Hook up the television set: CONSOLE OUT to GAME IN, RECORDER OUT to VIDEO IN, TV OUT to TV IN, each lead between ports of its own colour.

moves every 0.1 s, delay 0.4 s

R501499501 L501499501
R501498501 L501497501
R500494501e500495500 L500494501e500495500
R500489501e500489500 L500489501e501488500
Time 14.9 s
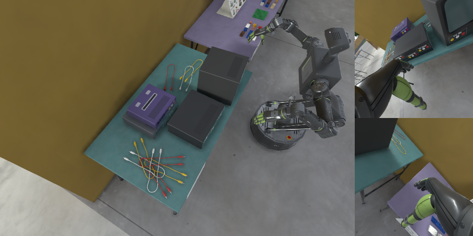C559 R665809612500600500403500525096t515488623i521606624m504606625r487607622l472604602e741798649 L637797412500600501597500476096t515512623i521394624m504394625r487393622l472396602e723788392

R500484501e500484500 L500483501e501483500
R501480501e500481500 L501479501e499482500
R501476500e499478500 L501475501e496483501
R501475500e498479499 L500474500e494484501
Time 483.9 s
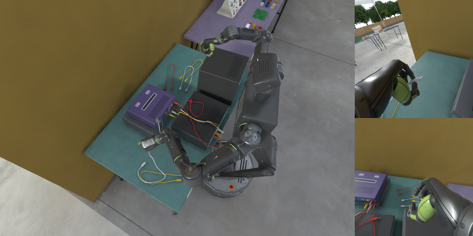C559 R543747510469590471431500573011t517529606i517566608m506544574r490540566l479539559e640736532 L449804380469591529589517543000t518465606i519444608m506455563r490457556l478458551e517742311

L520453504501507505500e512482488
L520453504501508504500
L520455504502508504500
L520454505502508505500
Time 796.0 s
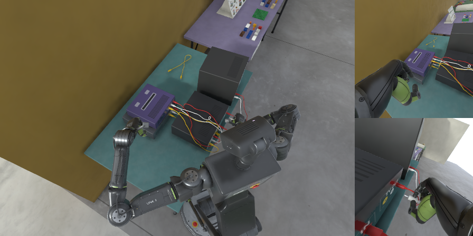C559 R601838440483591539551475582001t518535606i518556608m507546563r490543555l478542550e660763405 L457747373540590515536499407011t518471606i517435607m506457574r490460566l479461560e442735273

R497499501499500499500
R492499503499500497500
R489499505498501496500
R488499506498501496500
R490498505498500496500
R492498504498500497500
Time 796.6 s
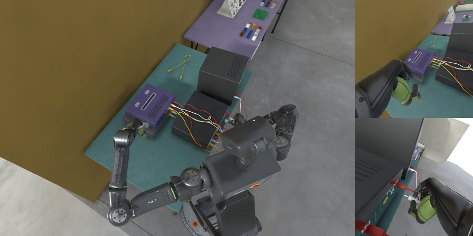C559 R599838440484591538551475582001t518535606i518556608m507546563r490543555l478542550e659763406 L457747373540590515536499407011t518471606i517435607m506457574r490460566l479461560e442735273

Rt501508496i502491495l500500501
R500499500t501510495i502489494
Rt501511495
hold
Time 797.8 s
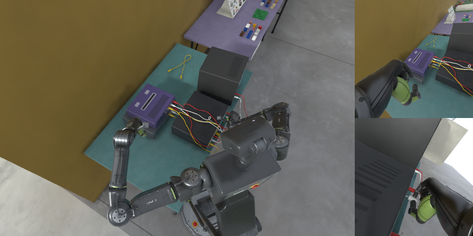C559 R592838444493594534551474582001t518535606i519556609m507546563r490543555l478542551e650765410 L456747373540590515536499407011t518471606i517435607m506457574r490460566l479461560e442735273

R497500502t503516491i502484489
Rt504518490i502483488
Rt504519489i503482487
hold
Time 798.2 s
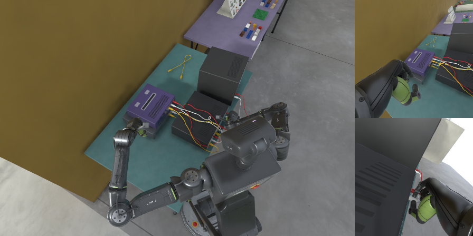C559 R592837445493593535553473580001t517535606i521556609m507546563r490543555l478542551e649766411 L457747373540591515536499407011t518471606i517435607m506457574r490460566l479461560e442735273

hold
hold
R498499502500503501500
R496499503501506502500
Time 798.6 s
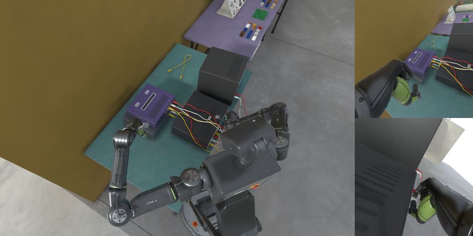C559 R591838445493593535553474580001t517535606i519556608m507546563r490543555l478542551e648766411 L457747373540590515536499407011t518471606i517435607m506457574r490460566l479461560e442735273

R494499503501507502500e488503504
R493499504501507502500e487503504
R492499505501507502500e488504503
R491499506501507502500e488506502
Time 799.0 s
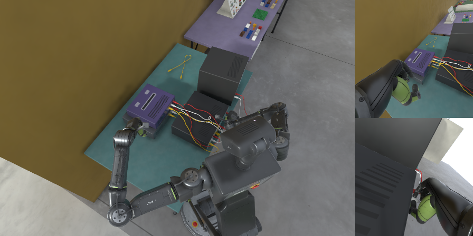C559 R591838445494593536556474579001t517535606i519556608m507546563r490543555l478542551e648767411 L457747373540590515536500407011t518471606i517435608m506457574r490460566l479461560e442735273

R491499506501506502500e489504502
R490499506501504502500t505518489
R490499506501502502500
hold
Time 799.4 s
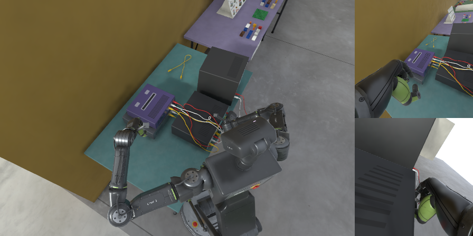C559 R590838445496593537564474572001t515535606i519556609m507546563r490543555l478542551e644768412 L457747372540591515536500407011t518471606i517435607m506457574r490460566l479461560e442735273

hold
hold
hold
hold
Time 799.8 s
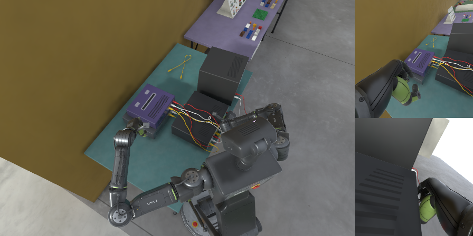C559 R589838446496592539569474568000t513536606i519556609m507546563r490543555l478542551e641770412 L457747372540591515536500407011t518471606i517435608m506457574r490460566l479461560e442735273

R498499501t505514493i503486491
R501499499t502505498i501495498
Rt500499500i500501500
R501500499t500496501i500503500
Rt500494501i500505499
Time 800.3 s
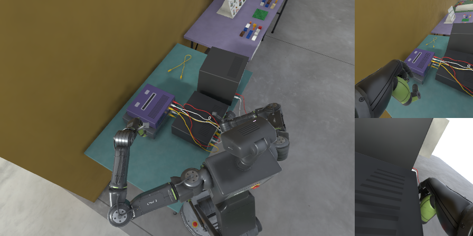C559 R589838446496592538569474568000t513536606i519556609m507546563r490543555l478542551e641770412 L457747372540591515536500407011t518471606i517435607m506457574r490460566l479461560e442735273

R501499499t502492501i499509499m500499505r500498504l501498502
R502495498t503497500i498509499m500498507r500499503l500499503
R504490495t504499500m500498507r500498506l501498506
R505484492i499500500m499500506r500499503l501499504
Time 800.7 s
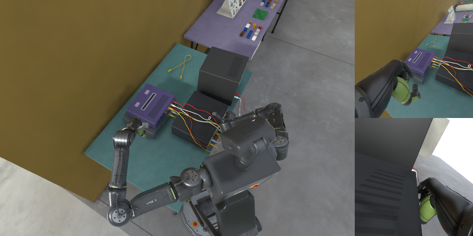C559 R589838446496592539568475568003t512534606i518558609m507546563r490543555l478542551e642769412 L456747373540590515536499407011t518471606i517435607m506457574r490460566l479461560e442735273

R505478490i500498500m499500504r500497504l501500502
R506470491500498500500m500500503r500498503l500500502e510485502
R507463493499496500500t501501500r500499503l500500502e515478502
R508456496498495500500i500499500m500500501e520474500
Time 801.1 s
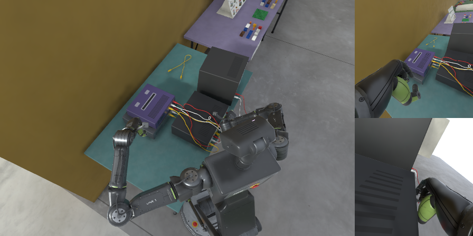C559 R589835444496592538568475568013t516528607i517568607m507543570r490541561l478539556e644768412 L456747373540590515536499407011t518471606i517435607m506457574r490460566l479461560e442735273

R507452499498494500500r500501501l501500501e520473498
R506450502498494500500r500501501l501500501e519472497
R506450503498494500500r500501501e519473495
R506450503498494500500e518475493
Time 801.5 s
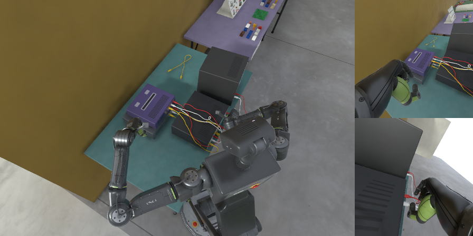C559 R592821441494593537566475571011t517528607i517566608m506543574r490539564l478539558e651760412 L456747373540590515536499407011t518471606i517435608m506457574r490460566l479461560e442735273

R506450504499494499500e517475493
R507450505499493499500e517474491
R507451506498493500500
R509451508497492500500
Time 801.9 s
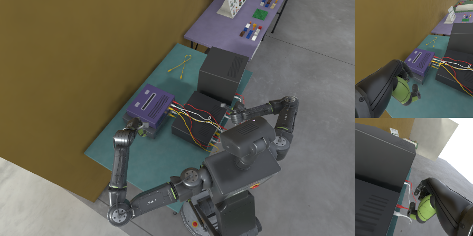C559 R594799442491594534559478578010t518529607i517566608m506543574r490540566l479539559e659748410 L457747373540590515536499407011t518471606i517435607m506457574r490460566l479461560e442735273

R511454510497491499500
R513460511498490499500
R514467512498489500500
R515472513497489499500
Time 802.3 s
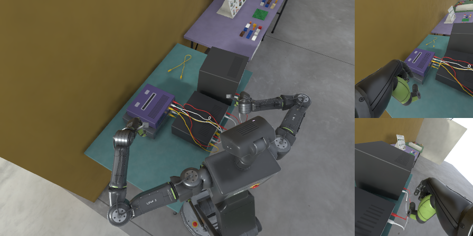C559 R596777444488595530550479584010t518529607i517566608m506543574r490540566l479539559e667738405 L457747373540590515536499407011t518471606i517435607m506457574r490460566l479461560e442736273

R515477514497489499500
R515482515497489499500
R516486515498489499500
R517490515498489499500
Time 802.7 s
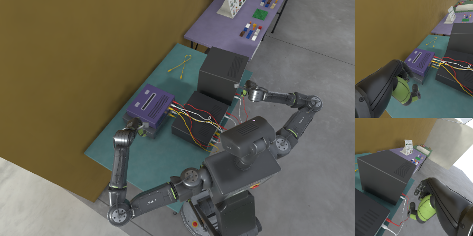C559 R602761449485596524536483592010t518529607i517566608m506543574r490540566l479539559e675734397 L457747373540590515536499407011t518471606i517435607m506457574r490460566l479461560e442736273

R517492515498489499500
R515495513498490499500
R512497510498492499500
R507498506499495499500
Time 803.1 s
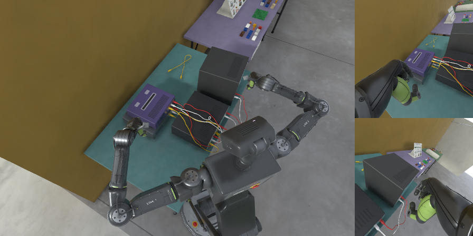C559 R607754454483597518521486597010t518529607i517566608m506543574r490540566l479539559e678734393 L457747373540590515536499407011t518471606i517435607m506457574r490460566l479461560e442736273

hold
R501499499
hold
hold
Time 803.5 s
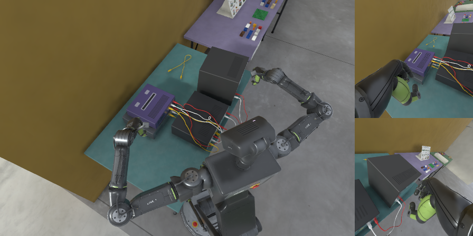C559 R614752460483598511505490599010t518529607i517566608m506543574r490540566l479539559e681734390 L457747373540591515536499407011t518471606i517435607m506457574r490460566l479461560e442736273

hold
R500499499
R499500498
hold
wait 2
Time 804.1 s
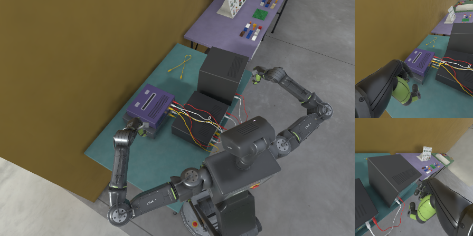C559 R615752460483598511505489599010t518529607i517566608m506543574r490540566l479539559e681734390 L457747373540591515536499407011t518471606i517435607m506457574r490460566l479461560e442736273

B500499501
B501495503
B502490507
B503485512
B504480516
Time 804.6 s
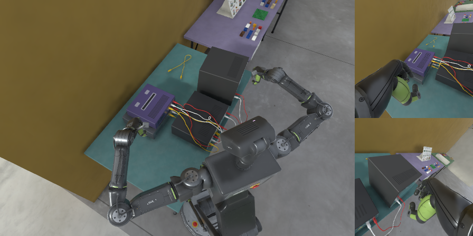C559 R614752460483598511505489599010t518529607i517566608m506543574r490540566l479539559e681735390 L457747373540590515536499407011t518471606i517435607m506457574r490460566l479461560e442736273

R503500501 B506475519
B507470523
B507466527
B508462530
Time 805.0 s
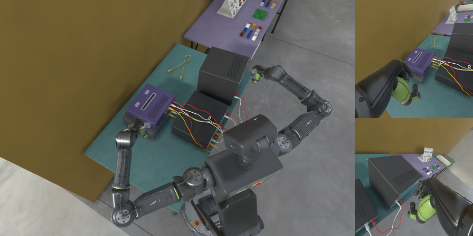C559 R614752465483598511501489599010t518529607i517566608m506543574r490540566l479539559e684735397 L460747372540590516539499408011t518471606i517435607m506457574r490460566l479461560e449736272

B510457533
B511453536
B512450539
B513447541
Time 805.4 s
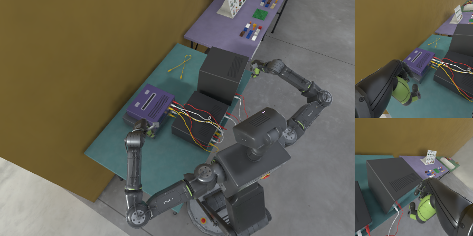C559 R614752476482598509493489599010t518529607i517566608m506543574r490540566l479539559e689735414 L468747372538590519546500411011t518471606i517435607m506457574r490460566l479461560e465736271

B513444543
B514440546
B515438548
B515437549
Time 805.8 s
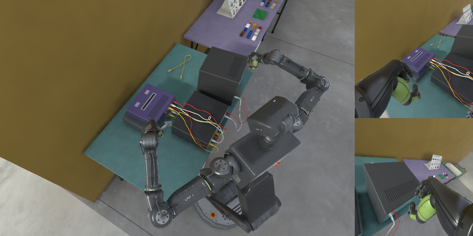C559 R614752494481598507482489598010t518529607i517566608m506543574r490540566l479539559e695735441 L480747373535590524556500417011t518471606i517435607m506457574r490460566l479461560e488736272

B516436550
B517434552
B517433553
B516432553
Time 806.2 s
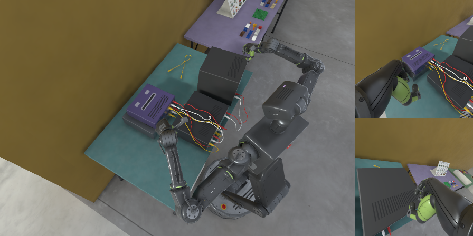C559 R610752512480598505470489595010t518529607i517566608m506543574r490540566l479539559e697734465 L493747375532590528566500425011t518471606i517435607m506457574r490460566l479461560e510736275

B517432553
B517433552
B516433551
B516435551
